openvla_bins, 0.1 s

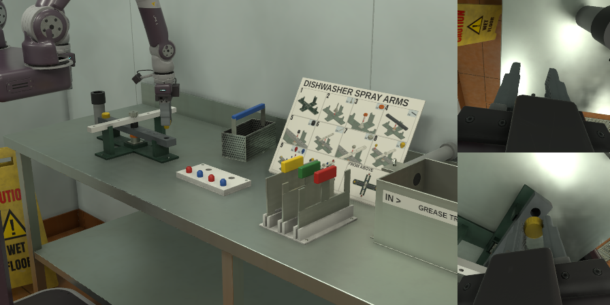R -195 -101 2128, 2 95 32, -3 32 -95, 26. L -604 -248 2505, 3 95 32, 68 22 -70, 38. Base. Camera 1494, -2 -95 -32

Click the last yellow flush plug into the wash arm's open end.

128 128 128 128 128 128 1 128 128 128 128 128 128 102 128 128 128
